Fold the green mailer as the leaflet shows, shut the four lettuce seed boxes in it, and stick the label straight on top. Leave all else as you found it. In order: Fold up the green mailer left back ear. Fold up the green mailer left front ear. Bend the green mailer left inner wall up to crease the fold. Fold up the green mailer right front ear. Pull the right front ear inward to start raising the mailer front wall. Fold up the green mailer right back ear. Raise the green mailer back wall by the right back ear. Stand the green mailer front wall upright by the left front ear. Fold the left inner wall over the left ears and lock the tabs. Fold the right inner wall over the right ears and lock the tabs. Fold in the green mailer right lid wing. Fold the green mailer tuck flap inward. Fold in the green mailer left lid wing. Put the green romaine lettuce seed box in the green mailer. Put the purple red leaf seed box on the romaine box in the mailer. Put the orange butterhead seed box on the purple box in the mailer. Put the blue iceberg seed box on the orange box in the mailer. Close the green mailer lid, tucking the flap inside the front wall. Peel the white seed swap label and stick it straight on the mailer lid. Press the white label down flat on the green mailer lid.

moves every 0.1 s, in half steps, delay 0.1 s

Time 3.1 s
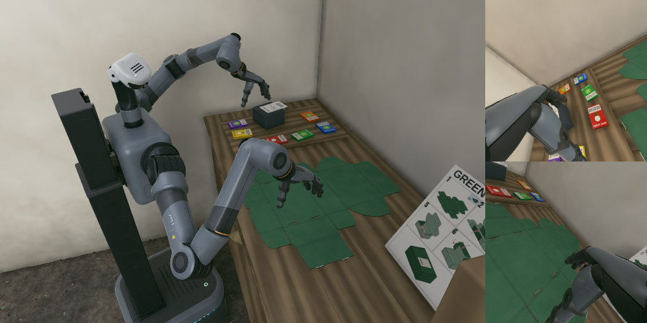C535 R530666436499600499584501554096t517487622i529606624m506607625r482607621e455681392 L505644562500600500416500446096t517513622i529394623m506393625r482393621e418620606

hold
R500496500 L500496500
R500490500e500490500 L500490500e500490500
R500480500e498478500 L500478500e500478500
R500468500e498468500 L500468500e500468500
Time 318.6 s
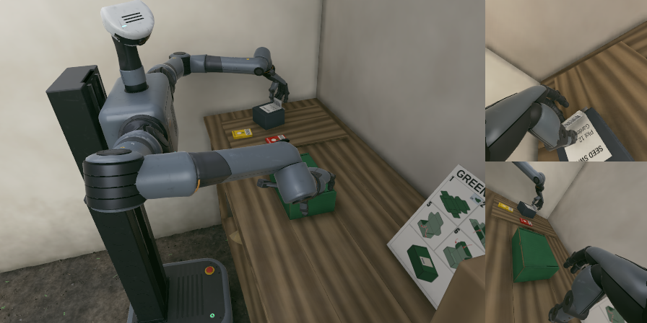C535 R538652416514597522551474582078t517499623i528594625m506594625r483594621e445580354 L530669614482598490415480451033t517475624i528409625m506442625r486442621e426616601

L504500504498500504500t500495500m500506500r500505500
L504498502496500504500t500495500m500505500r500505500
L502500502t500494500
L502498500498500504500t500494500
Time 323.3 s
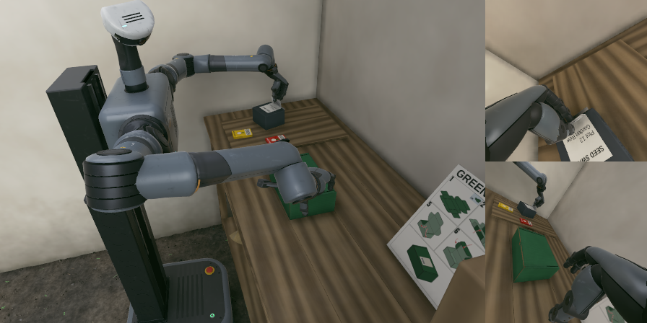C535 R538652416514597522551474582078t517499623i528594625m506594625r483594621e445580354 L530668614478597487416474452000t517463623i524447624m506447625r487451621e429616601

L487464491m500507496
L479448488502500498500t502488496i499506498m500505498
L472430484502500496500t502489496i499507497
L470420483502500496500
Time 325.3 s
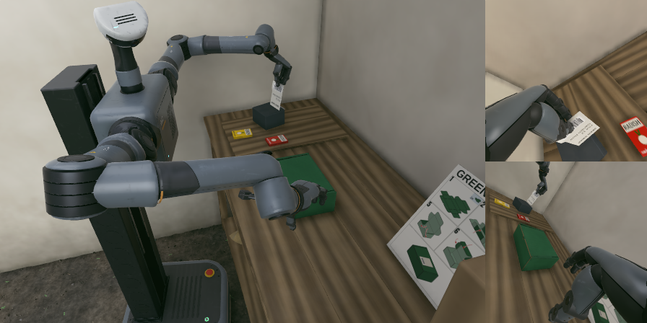C535 R524652397517597520563474573078t517499623i528594625m506594625r483594621e418580348 L537643590481598492409479464000t517460623i524448624m506449625r487453621e436598597

R498498500 B484501427
L500500500 B485501429
B486501434
B488501443
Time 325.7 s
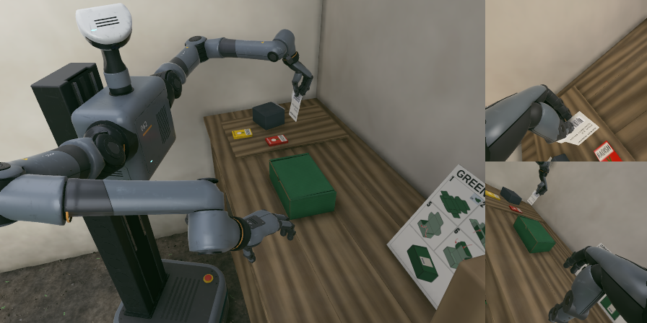C535 R498652373521597516577474558078t517499623i528594625m506594625r483594621e385580349 L552642559480598496403479484000t517460623i524447624m506449625r487453621e455599588

L500502502 B490501455
B493500470
R502500504 L500502504 B496500486
R505500506 L501502506
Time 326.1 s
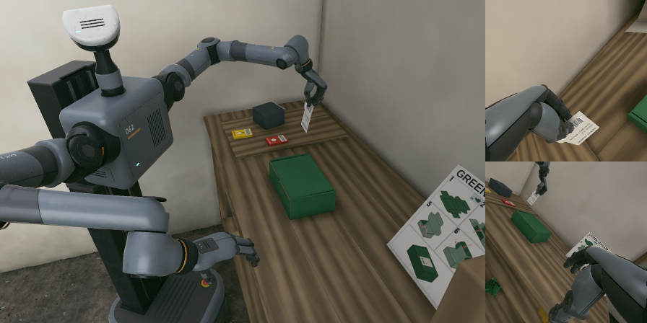C535 R481652362523597513584474548078t517499623i528594625m506594625r483594621e370580351 L558642540479598499402479496000t517460623i524447624m506449625r487453621e463598582

R504500504 L500502504
R502500500
hold
hold
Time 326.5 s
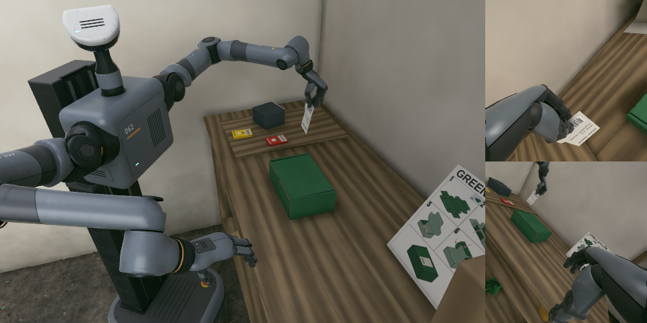C535 R482652363522597513584474548078t517499623i528594625m506594625r483594621e370580351 L558643541479598499402479496000t517460623i524447624m506449625r487453621e462598582

hold
hold
L500500496500506500500
L495502472500534502500
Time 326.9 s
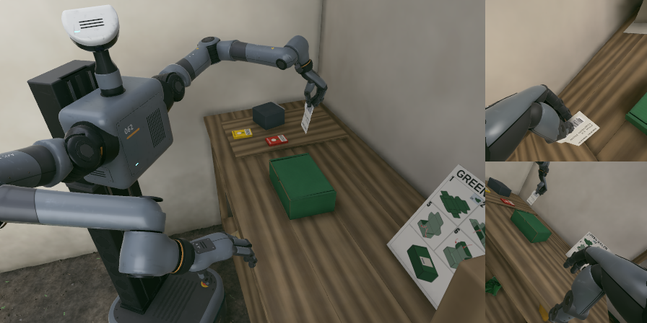C535 R481652363522597513584474548078t517499623i528594625m506594625r483594621e370580351 L558643541479598499402479497000t517460623i524447624m506449625r487453621e462598582

L491502449502564504500
L490502437503578506500
L490504435503580506500
L488504435505580506500
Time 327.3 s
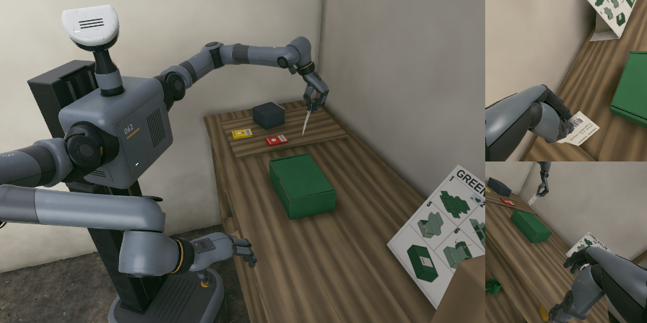C535 R481652363522597513584474548078t517499623i528594625m506594625r483594621e370580351 L556643532478597508409477534000t517460623i524448624m506449625r487453621e467604581

L488504437505580506500
L486502437504582504500
L486502437504582504500
L486502437504580504500t501490496m500506496
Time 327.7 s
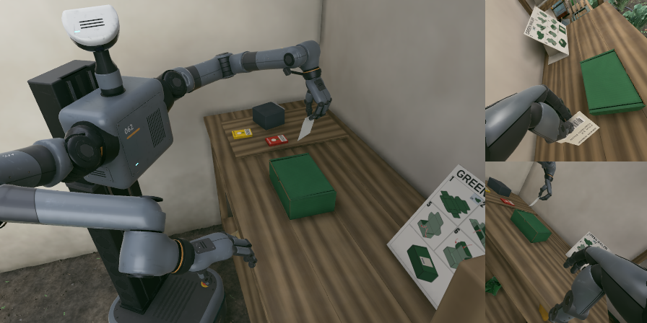C535 R481652363522597513584474548078t517499623i528594625m506594625r483594621e370580351 L553644517487596525452472583000t517460623i524448624m506449625r487453621e479613572

L486504437504580502500
L486504437506580499500
L484502437506580499500
L484502439506580499500
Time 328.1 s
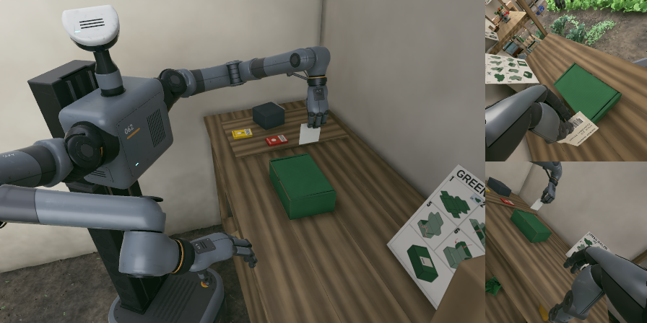C535 R481652363522597513584474548078t517499623i528594625m506594625r483594621e370580351 L551644503504595532507468594000t517461622i524448623m506449624r487453621e488617561

L487502441506580499500e533500449
L486504439504580498500e530482455
L484504439504582498500e527464461
L485502443504582496500e523458466
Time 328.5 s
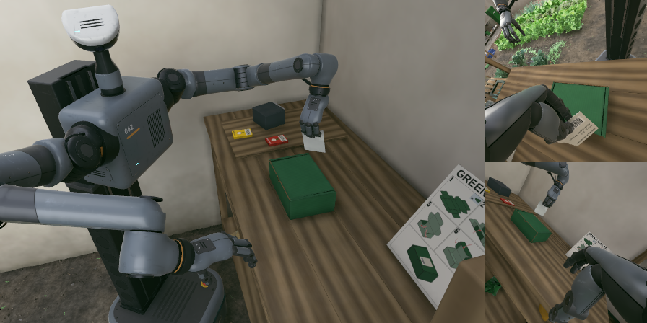C535 R481652363522597513584474548078t517499623i528594625m506594625r483594621e370580351 L548645489523593527559464572000t517461622i524448623m506449624r487453621e495614551

L485502443504580496500e521456464
L487502443504580496500e518470460
L489502447502574496500e517470462
L493502467502546498500e510476475
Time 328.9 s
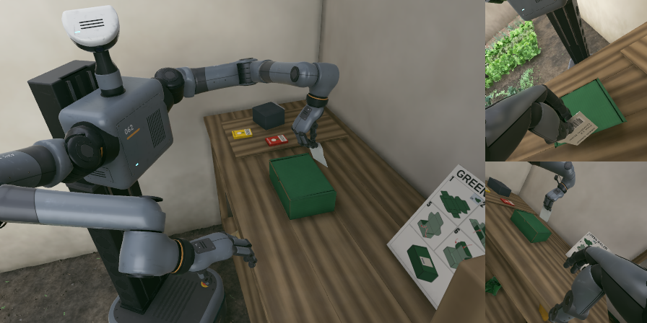C535 R481652363522597513584474548078t517499623i528594625m506594625r483594621e370580351 L546645476538592511588460525000t517461622i524448623m506449624r487453621e499606542

hold
L500500500498502500500
hold
hold
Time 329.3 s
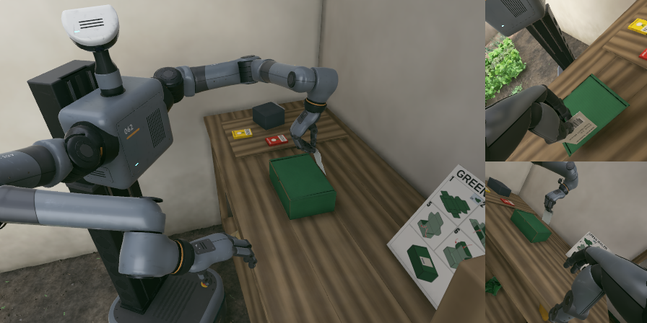C535 R481652363522597513584474548078t517499623i528594625m506594625r483594621e370580351 L545646473540591505591459513000t517461622i524448623m506449624r487453621e500605541

L498512500504500500500
L496526500508500501500
L496532500508500501500
L496532498506500501500
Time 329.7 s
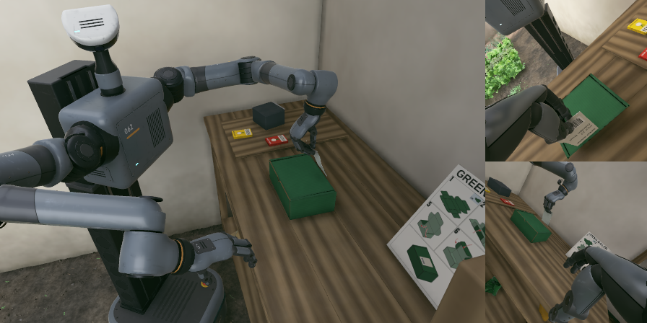C535 R481652363522597513584474548078t517499623i528594625m506594625r483594621e370580351 L545648474540591508591459511000t517461622i524448623m506449624r487453621e500606541

L482532496
L465534493i499508497m500505498
L459536494500500502500
L463538493500500504500t501490497
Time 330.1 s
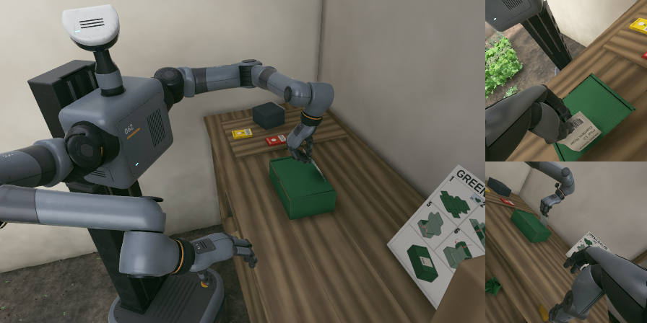C535 R481652363522597513584474548078t517499623i528594625m506594625r483594621e370580351 L540657473539591511591460510000t517461622i524448624m506449625r487453621e499610542

L471544493499500506500
L477546494497500508500
L486546497497500510500
L492540499497500512500
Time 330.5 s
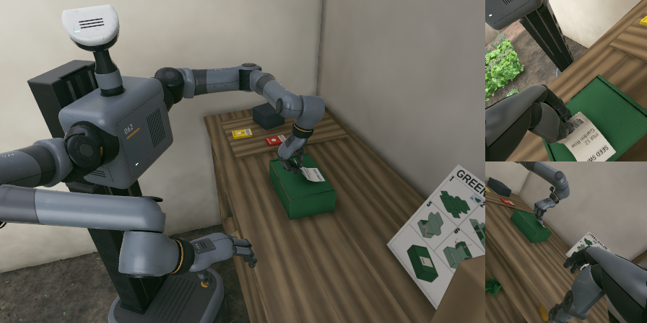C535 R481652363522597513584474548078t517499623i528594625m506594625r483594621e370580351 L534666471535593510593464511000t517461623i524448624m506449625r487453621e499614543

L496526498e500506498
hold
hold
Lt499506500i500501500m500501500
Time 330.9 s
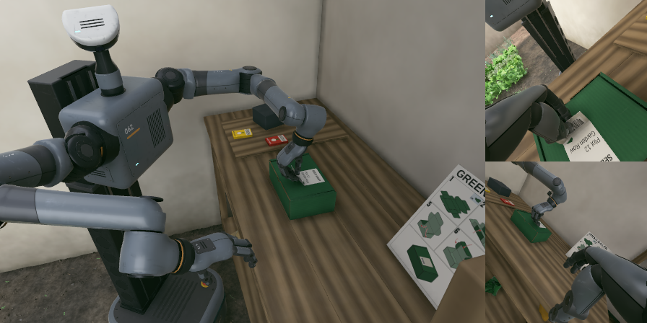C535 R481652363522597513584474548078t517499623i528594625m506594625r483594621e370580351 L533671471530595509594469511000t517461623i524448624m506449625r487453621e499615542

Lt498509501i500499500m500501500
Lt497513502i500499500
Lt497513501i500499500m500499500
Lt498513501m500499500
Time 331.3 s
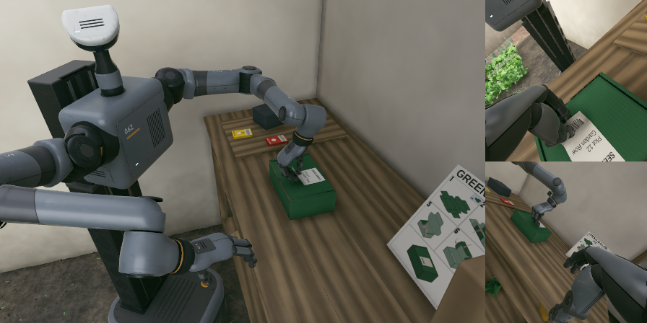C535 R481652363522597513584474548078t517499623i528594625m506594625r483594621e370580351 L533671471530595509594469511004t515469624i524448624m506450625r487453621e499615542

Lt498513500
Lt498513500
Lt498513499
Lt498512499
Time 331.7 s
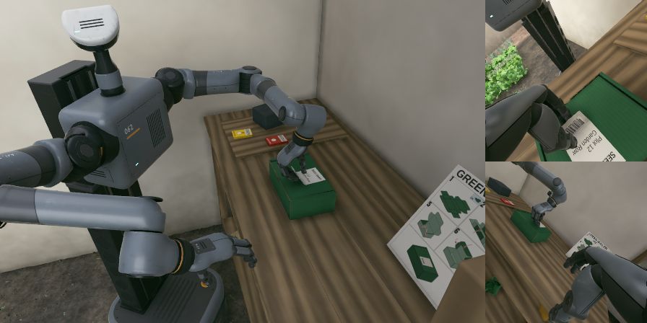C535 R481652363522597513584474548078t517499623i528594625m506594625r483594621e370580351 L533671471530595509594469511021t512485625i524448624m506449625r487453621e499615542

hold
hold
hold
L502498502495500516500t501498500
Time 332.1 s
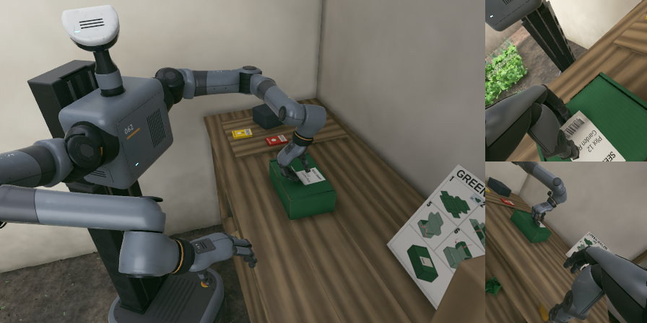C535 R481652363522597513584474548078t517499623i528594625m506594625r483594621e370580351 L533671471530595509594469511032t510497624i524448624m506449625r487453621e499615542

L504500504493500533500
L504502504492500539500
L504506502491500537500
L502506502493500533500e507502471
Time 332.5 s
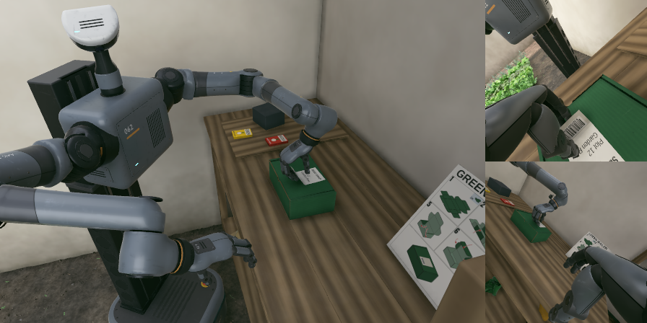C535 R481652363522597513584474548078t517499623i528594625m506594625r483594621e370580351 L533671471512599504599488512030t511495624i524448624m506449625r487453621e500617539

L500508502493500531500e509496469
L502508502495500529500e507500467
L504508502496500522500e507498469
L504506500497500514500i500501500e504494480
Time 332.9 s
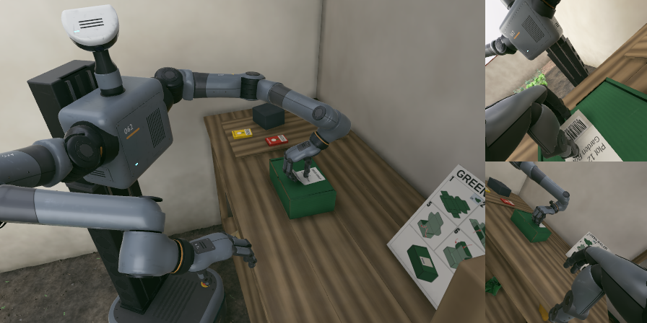C535 R481652363522597513584474548078t517499623i528594625m506594625r483594621e370580351 L532672471486599499598514512030t511495624i524447624m506449625r487453621e502617530

L502504500499500508500
Lt499502499
Lt499505499
L500506500500500500500t499507499
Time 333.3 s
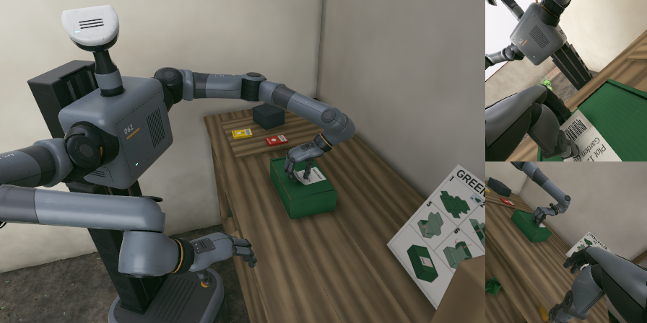C535 R481652363522597513584474548078t517499623i528594625m506594625r483594621e370580351 L532672471481598498597520512031t511496623i524447624m506449625r487453621e502617529

Lt499505499
Lt499503500i501494501m500493500r499493500
Lt500501500
Lt500499501i501492502m500493500r499493500
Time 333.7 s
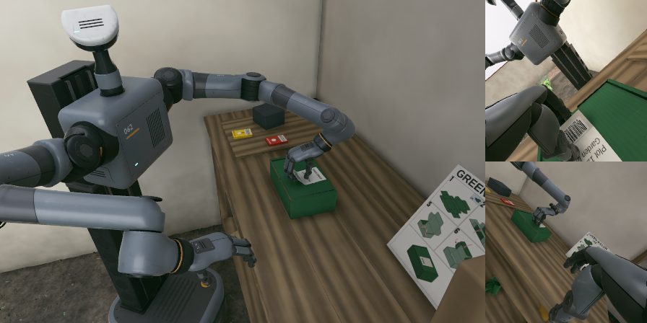C535 R481652363522597513584474548078t517499623i528594625m506594625r483594621e370580351 L532672471481598498597519512034t511496623i524447624m506445625r487449621e502617529

Lt500499500i501486503m500491501r499488503
Lt500499500i501486503m500490502r499487504
Lt500501500i501486502m500490502r499487503
Lt500502500i501486501m500489501r499489501
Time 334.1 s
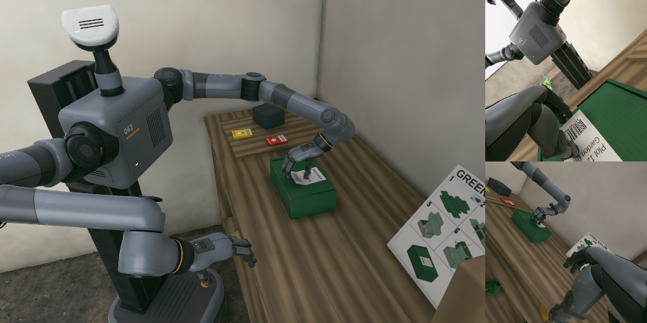C535 R481652363522597513584474548078t517499623i528594625m506594625r483594621e370580351 L532672471481598498598519512044t511495623i525433627m506436626r486437624e502617529

Lt500501500i501486500m500490500r499490500
Li501487499m500490500r499489500
Li501488499m500489500r499489500
Li501488498m500489500r499489499
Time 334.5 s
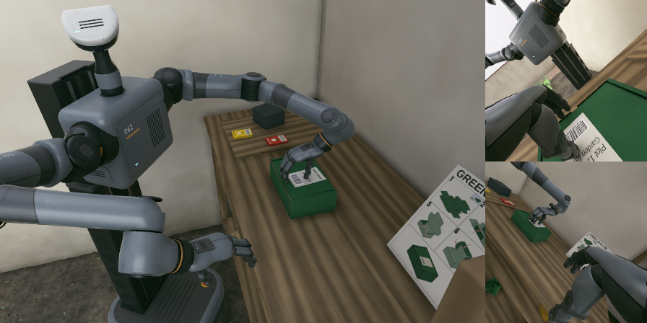C535 R481652363522597513584474548078t517499623i528594625m506594625r483594621e370580351 L532672471481598498598519512062t512496623i527414627m506421627r485421625e502617529

Lt500499500i501491498m500489499r499490499
Lm500489499r499490498
L498504502t506504500i500502499m500495498r499494497
L498496502t507506500i500503499m500497498r500496497
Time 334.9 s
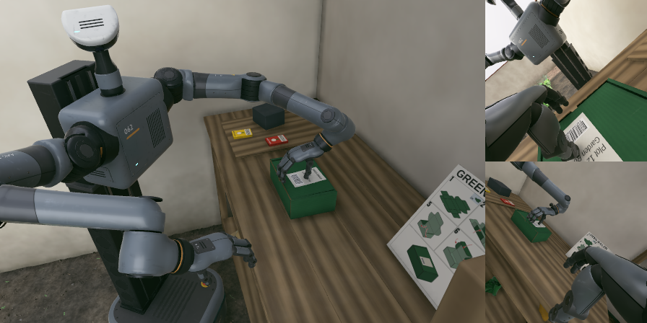C535 R481652363522597513584474548078t517499623i528594625m506594625r483594621e370580351 L533672471481598498598519512074t512496623i528404625m506407626r483408623e502617529

L502486504502498498500t507507500m500499499
L515484509508494481500t503504500m500499500e501474516
L526488516515490464500t499500500
L530490517518488456500
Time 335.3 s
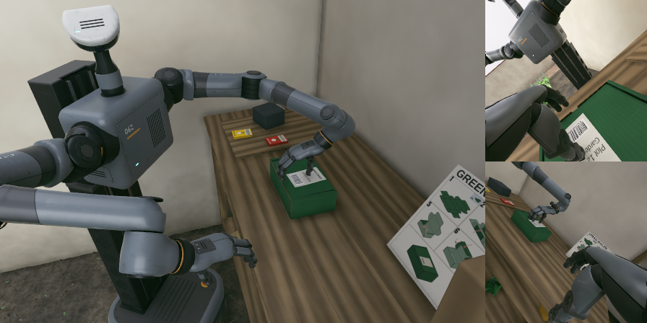C535 R481652363522597513584474548078t517499623i528594625m506594625r483594621e370580351 L535670473490600501598509515080t519502623i528407624m506406625r483406621e502612533

L530494515518488456500
L527504510512492473500
L521514506
L512520503500500498500
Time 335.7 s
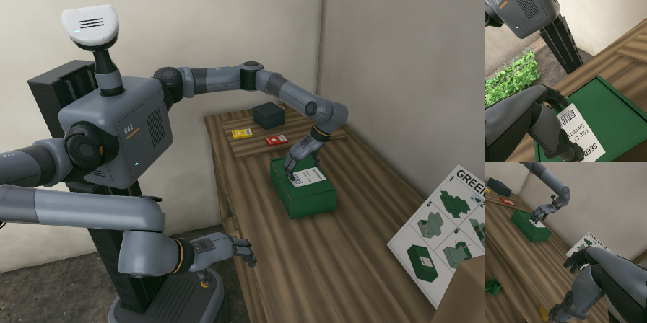C535 R481652363522597513584474548078t517499623i528594625m506594625r483594621e370580351 L542670476514598512596483522079t517501623i528407624m506406625r483406621e501610536

L504520502
L498512500
L498504500
L504494500
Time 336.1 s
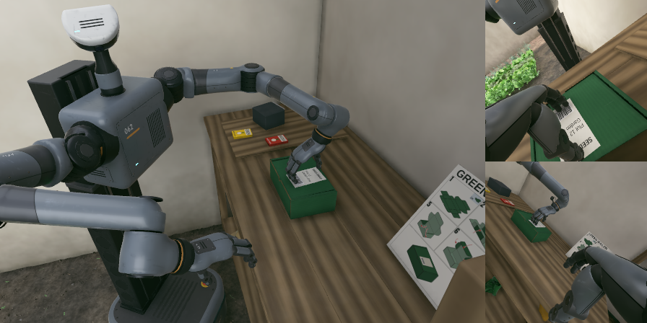C535 R481652363522597513584474548078t517499623i528594625m506594625r483594621e370580351 L543672476515598511596483522078t517501623i528407624m506407624r483406621e501611536

L510484503
L529480507
L545484510
L541500508
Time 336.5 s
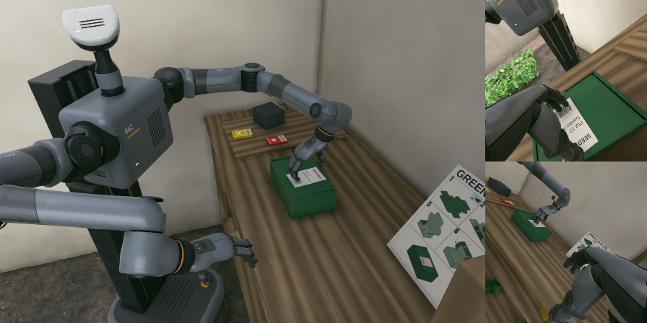C535 R481652363522597513584474548078t517499623i528594625m506594625r483594621e370580351 L547670477515598512596483522079t517501623i528407624m506406625r483406621e502610533

L527514506
L512518503
L502518502
hold
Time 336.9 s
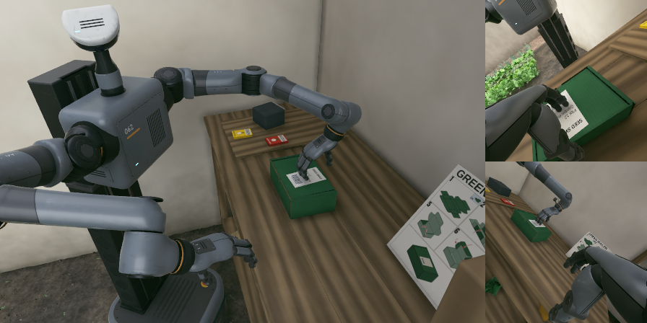C535 R481652363522597513584474548078t517499623i528594625m506594625r483594621e370580351 L552672478515598512596483522079t517501623i528407624m506406625r483406621e503611529

hold
L504496502
L510484503
L531480507
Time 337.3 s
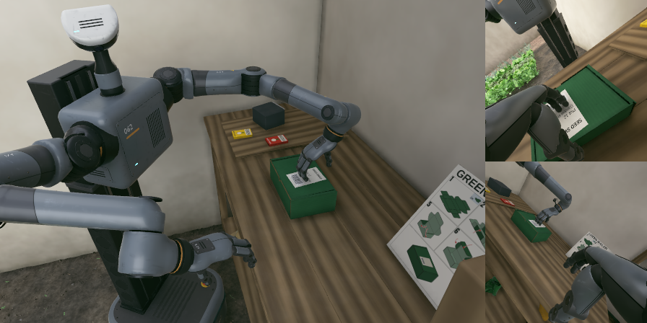C535 R481652363522597513584474548078t517499623i528594625m506594625r483594621e370580351 L552672478515598511596483522078t517501623i528407624m506406625r483406621e503611529

L547484510
L541500508
L525514506
L512520503
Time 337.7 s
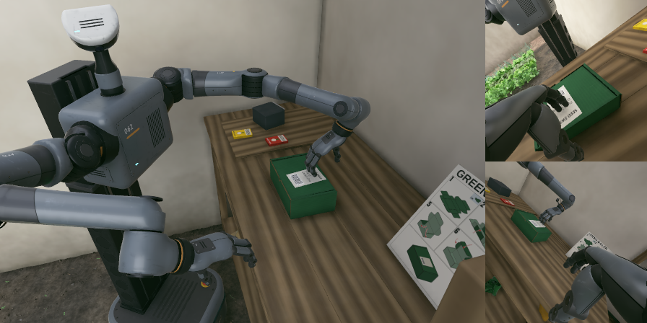C535 R481652363522597513584474548078t517499623i528594625m506594625r483594621e370580351 L560670480515598512596483522079t517501623i528407624m506406625r483406621e504611520

L502518502
L500510502
hold
L504496502
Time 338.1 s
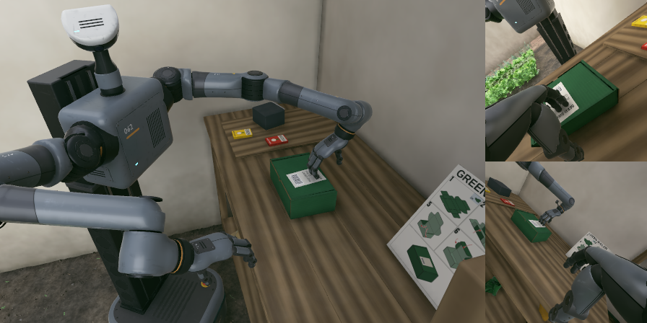C535 R481652363523597513584474548078t517499623i528594625m506594625r483594621e370580351 L561672480515598511596483522078t517501623i528407624m506407624r483406621e504612519

L506486501e502486498
R502500502 L504486504
L500492502
R498498500
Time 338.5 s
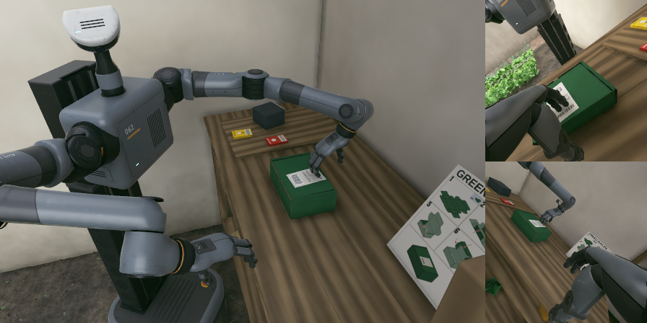C535 R482652363522597513584474548078t517499623i528594625m506594625r483594621e370581351 L562670480515598512596483522079t517501623i528407624m506406625r483406621e504610519

hold
L500494504t500501500i500498500m500498500r500498500
L492462521t500507500i501492500m500493500r499493500
L484430544t500512499i501491500m500488500r499489500
